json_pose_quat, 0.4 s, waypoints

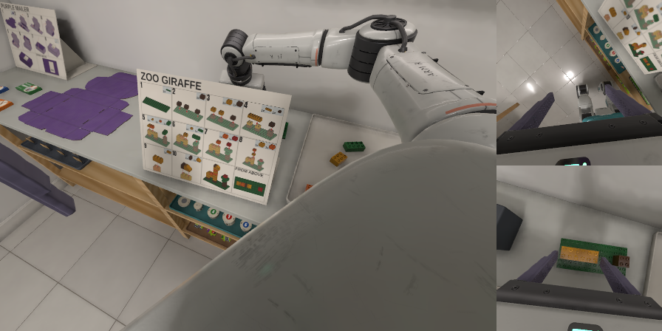R 608 -401 76, 22 -29 -93, -79 -62 1, 106. L 346 138 295, 0 0 -100, 0 -100 0, 128. Base. Head -37 52. Camera 130 -46 498, 49 -37 -78, -60 -80 0
{"right": {"position": [0.608, -0.401, 0.076], "rotation": [0.083, 0.885, -0.429, 0.164], "gripper": 0.106}, "left": {"position": [0.346, 0.138, 0.295], "rotation": [0.000, 1.000, 0.000, 0.000], "gripper": 0.128}, "base": [0.000, 0.000, 0.000], "head": [-0.648, 0.902]}

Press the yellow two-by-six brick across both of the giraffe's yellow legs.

{"right": {"position": [0.609, -0.402, 0.091], "rotation": [0.070, 0.886, -0.435, 0.144]}, "head": [-0.647, 0.901]}
